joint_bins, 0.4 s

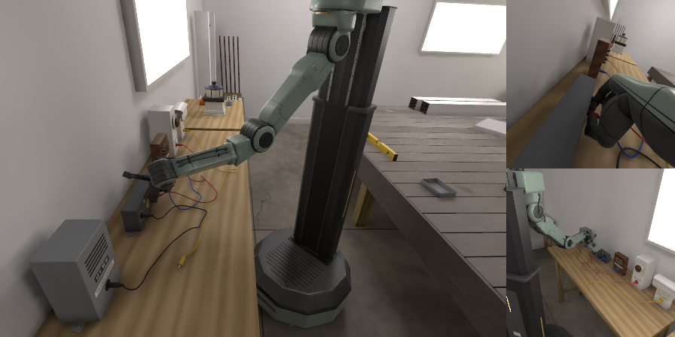R joints 9 40 48 -47 -99 127, 665 -276 39, 15 -32 -93, -69 -71 13, 0, tips 19 44 128, 25 67 132, 8 54 76, -13 51 68. Torso joints 651. Base. Camera 989 546 627, -62 -61 -49, -71 70 4

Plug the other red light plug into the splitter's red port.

128 127 133 128 125 125 0 122 107 141 123 150 144 128 128 128 128 128 128 128 128 128 128
